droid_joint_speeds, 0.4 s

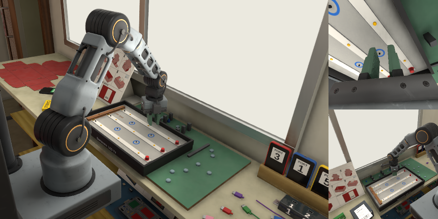R joints -13 30 108 0 42 -51, 488 97 91, 0 -1 -100, 90 -43 0, 20. Torso joints 538. Base. Camera -227 -667 698, 63 62 -47, 72 -69 6

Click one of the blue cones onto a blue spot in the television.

[-0.21, 0.50, -0.89, 0.01, 0.39, 0.70, 0.79, 0.000, 0.000, 0.000, 0.000]
